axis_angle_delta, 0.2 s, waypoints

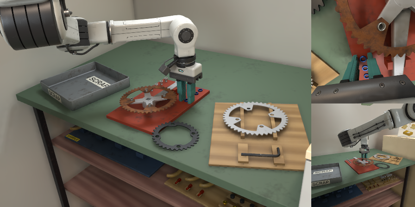R 787 104 24, 0 0 -100, -25 97 0, 24. Base. Camera 131 -679 575, 49 72 -48, 80 -60 -9

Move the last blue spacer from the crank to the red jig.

position: 0.0 0.0 2.0; rotation: 0.12 0.21 -0.97 0.5; gripper: 2.9
base: 0.0 0.0 0.0
